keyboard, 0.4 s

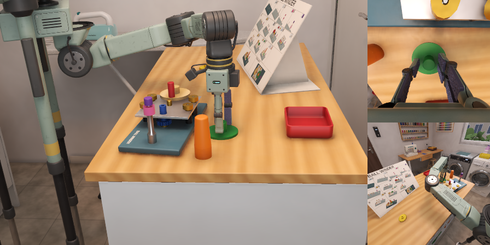R 68 442 1014, 0 100 0, 26 0 97, 42. Base. Camera 473, -3 40 92, 100 6 0

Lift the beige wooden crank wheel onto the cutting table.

> a12 r59 w14 q15
